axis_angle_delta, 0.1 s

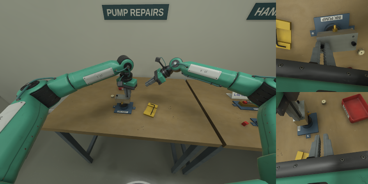R 654 -121 982, 14 74 -65, 98 -19 0, 8. L 597 12 939, 0 0 -100, 47 88 -1, 9. Camera 142 -9 1323, 78 -7 -62, -9 -100 0

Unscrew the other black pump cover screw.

right position: 0.0 0.0 0.0; gripper: 0.9
left position: 0.0 0.0 0.0; rotation: 0.00 0.00 1.00 28.2; gripper: 0.0
